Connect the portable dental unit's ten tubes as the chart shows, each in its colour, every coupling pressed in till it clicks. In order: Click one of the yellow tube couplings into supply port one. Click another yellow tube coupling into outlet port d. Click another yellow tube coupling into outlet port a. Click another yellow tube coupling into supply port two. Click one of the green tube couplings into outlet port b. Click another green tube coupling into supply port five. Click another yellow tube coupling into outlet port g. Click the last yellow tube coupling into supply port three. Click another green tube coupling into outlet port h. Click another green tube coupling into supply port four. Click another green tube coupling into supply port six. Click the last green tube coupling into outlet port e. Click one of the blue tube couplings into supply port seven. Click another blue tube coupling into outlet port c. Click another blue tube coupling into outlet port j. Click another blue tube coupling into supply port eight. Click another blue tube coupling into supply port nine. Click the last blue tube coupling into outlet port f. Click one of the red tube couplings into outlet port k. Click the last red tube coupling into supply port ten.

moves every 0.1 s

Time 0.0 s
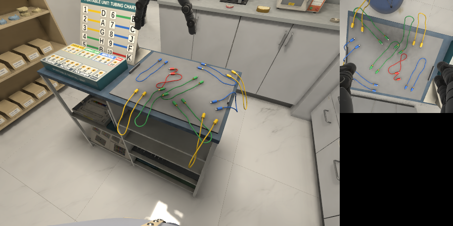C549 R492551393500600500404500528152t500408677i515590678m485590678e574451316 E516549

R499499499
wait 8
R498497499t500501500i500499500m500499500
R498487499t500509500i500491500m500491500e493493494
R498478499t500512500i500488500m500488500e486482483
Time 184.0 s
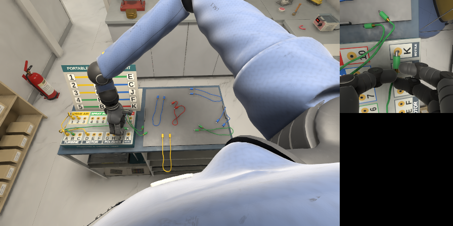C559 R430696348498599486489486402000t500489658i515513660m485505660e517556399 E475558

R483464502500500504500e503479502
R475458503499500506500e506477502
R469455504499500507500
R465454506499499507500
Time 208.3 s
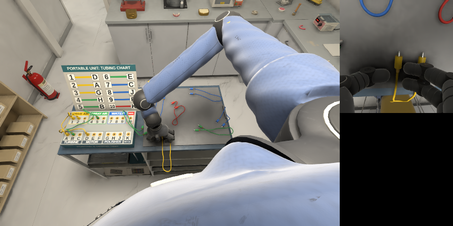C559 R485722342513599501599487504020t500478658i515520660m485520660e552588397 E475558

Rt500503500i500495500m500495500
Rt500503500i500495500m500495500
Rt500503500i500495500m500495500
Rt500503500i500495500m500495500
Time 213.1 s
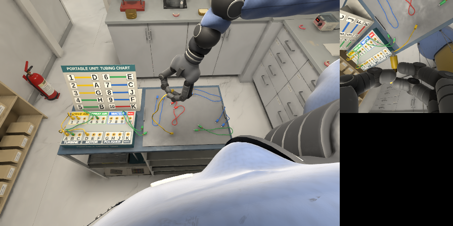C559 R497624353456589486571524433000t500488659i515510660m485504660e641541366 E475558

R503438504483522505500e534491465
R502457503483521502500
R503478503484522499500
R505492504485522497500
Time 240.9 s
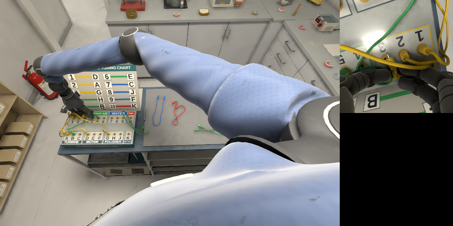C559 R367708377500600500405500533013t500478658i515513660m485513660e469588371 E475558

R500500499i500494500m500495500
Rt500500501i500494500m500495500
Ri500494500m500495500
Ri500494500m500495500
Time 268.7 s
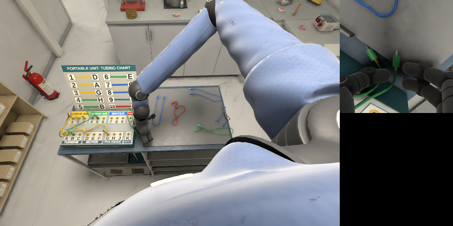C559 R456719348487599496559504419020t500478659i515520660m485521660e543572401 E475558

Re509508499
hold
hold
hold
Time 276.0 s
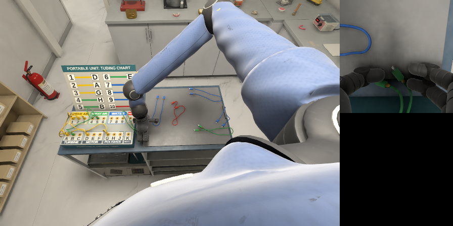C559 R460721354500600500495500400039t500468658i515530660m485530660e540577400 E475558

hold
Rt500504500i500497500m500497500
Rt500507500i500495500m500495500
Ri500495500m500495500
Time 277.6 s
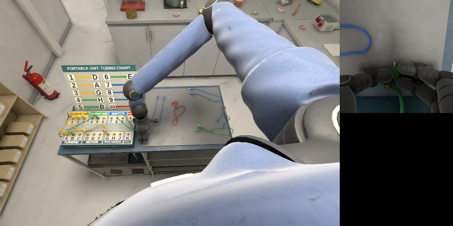C559 R460721354500600500495500400006t500483659i515511660m485511661e540577400 E475558

Rt500500499i500499500m500499499
Rt500503498i500497498m500496498
Rt500504498
Rt500505498i500496498
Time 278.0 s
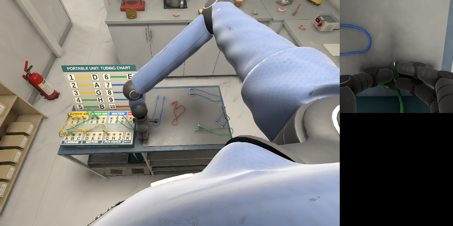C559 R460721354500600500495500400004t500483659i515510660m485509660e540577400 E475558

R500497499m500496498
R500495499t500505497
R499493499t500506497i500495498m500495498
R499490499
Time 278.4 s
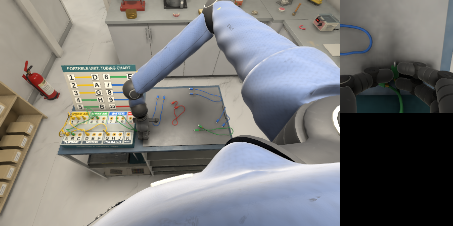C559 R460720354500600500495500400004t500483659i515510661m485509660e540576400 E475558

R500485499
R500481498t500508496i500494497m500494497
R499482498
R499485499i500493496m500493496e500488502
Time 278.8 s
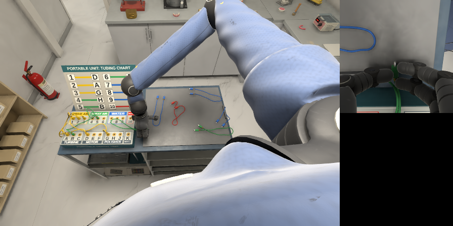C559 R460713354499600500495500400004t500484659i515510661m485509661e541572401 E475558

R500490499t500509495i500492496e500492501
hold
hold
hold
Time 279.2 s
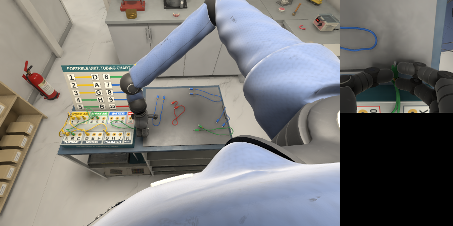C559 R460711354500600500495500400004t500484659i515510661m485509661e541570401 E475558

hold
hold
R499484499500502500500
R499468499500505500500
R500455499500509500500e507471503
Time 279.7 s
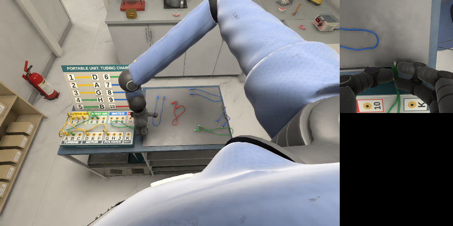C559 R460704353499600500491500400004t500484659i515510661m485509661e542566401 E475558

R500446499500513499500e509465504
R499437499500516499500e509462502
R499433499500517499500e509458501
R499433499500518499500e509454500
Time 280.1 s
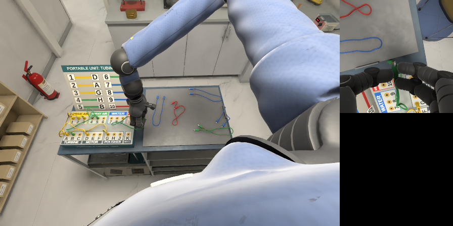C559 R460678354499600500469500405004t500484659i515510661m485509661e546548403 E475558

R499432499499518499500e512454498
R498432499499518499500e512456496
R499433498500518499500e513459495
R499430499500518499500e513454493
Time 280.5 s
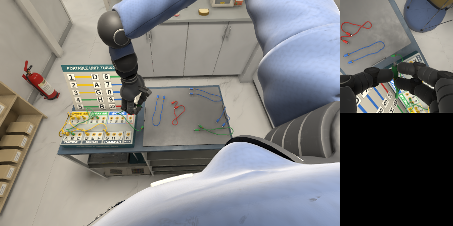C559 R460648354499600501444500417004t500484659i515510661m485509661e550528401 E475558

R499431499499518499500e515455491
R498432498499518499500e514457489
R499432498499518499500e515459488
R502432500499518499500e518460486
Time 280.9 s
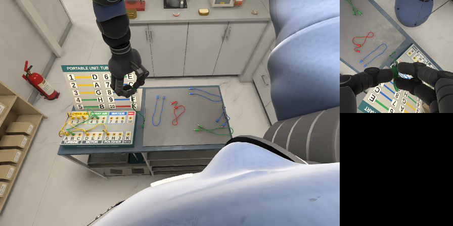C559 R460618354499600500423499436003t500484659i515510661m485509661e556508396 E475558

R507433503500518499500e523463485
R519439508500517499500e536470484
R532448514499517499500e550479484
R546465520499518499500e561493484
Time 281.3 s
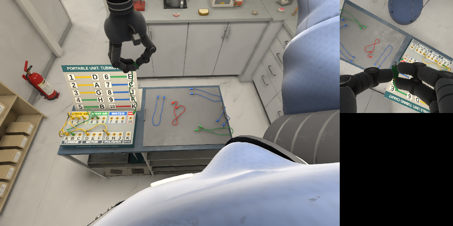C559 R469592358499600500409499459003t500484659i515510661m485509661e573494390 E475558

R555483524499518499500e568501482
R559496526499518499500e569504479
R559502526500518499500e567505476
R559506525501518499500e563508473
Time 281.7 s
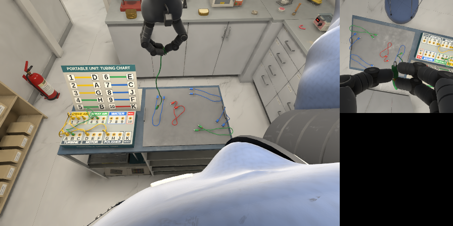C559 R494589370499600499401499485004t500484659i515510661m485509661e602495380 E475558

R559509524501518499500e561509470
R559513522500518499500e558513469
R558519519500518499500e554518470
R557526515501518499500e550524471
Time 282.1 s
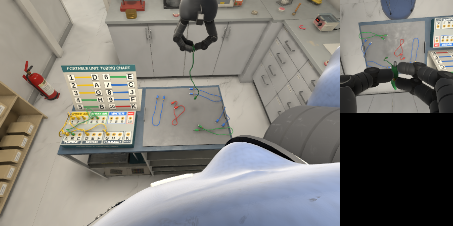C559 R520596381499600499401499513003t500484659i515510661m485509661e628500367 E475558

R556532511501518499500e547528471
R552539506501518498500e543535475
R548544503501518498500e538539477
R541550500501518499500e534542478
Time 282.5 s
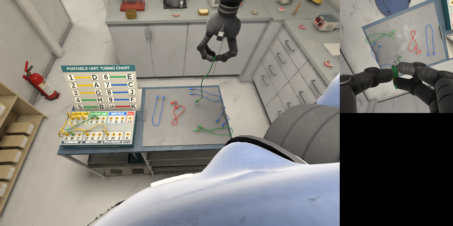C559 R544613385499600499408500540003t500484659i515510661m485509661e646515356 E475558

R532555498501518499500e527542483
R516560498501517499500e510530496
R499563498501518499500e497518509
R481560499501518499500e479506525
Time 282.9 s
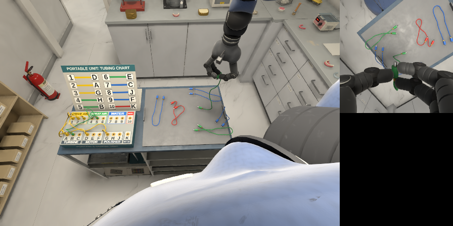C559 R551639386500600499422500563003t500484659i515510661m485509661e649526355 E475558

R469556498501518500500e467502534
R461552498501518500500e458503540
R458551498501518500500e453509542
R456550498501518501500e450515540
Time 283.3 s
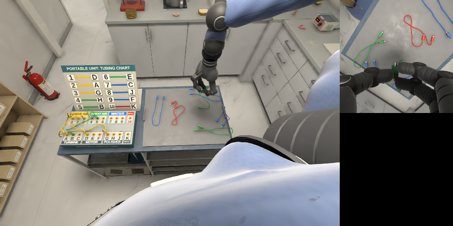C559 R536664385501600499443502582003t500484659i515510661m485508661e628526375 E475558

R456549498501518502500e449521536
R455549497501517501500e448526534
R455549498501517501500e448531530
R454549498501518501500e448534526
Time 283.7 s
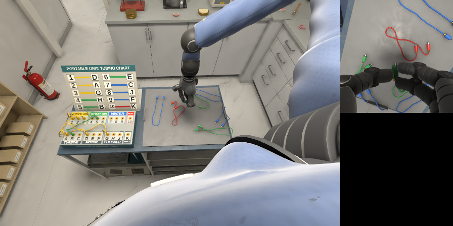C559 R517686385501600499467501594003t500484659i515510661m485508661e602536391 E475558

R456546498501517501500e454536520
R468531498501512502500e469527512
R483517497501506502500e492521504
R489508498501504502500e509529497
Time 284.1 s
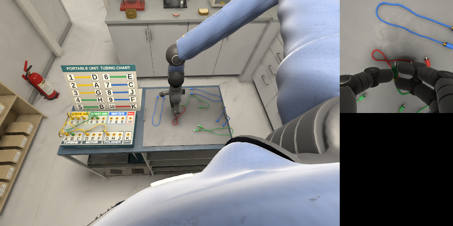C559 R504701384501600499485501599003t500484659i515510661m485508661e588547396 E475558

R491509497501503501500e516545493
R491509499501503500500e518550491
R489509500501504500500e515549490
R489511499501504500500e513549489
